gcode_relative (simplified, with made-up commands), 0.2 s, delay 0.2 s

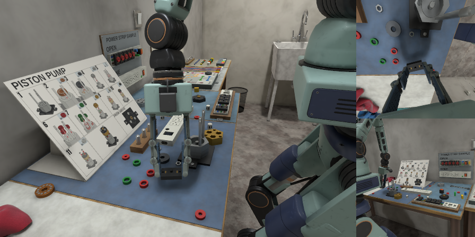R 335 250 66, -11 26 -96, -91 -41 -1, 46. Base. Camera 158 589 368, 37 -82 -44, -92 -40 -3

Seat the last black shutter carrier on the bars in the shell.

G91 G1 X12.4 Y-25.0 Z37.6 A-0.3 B-0.3 C-0.6 S37.3
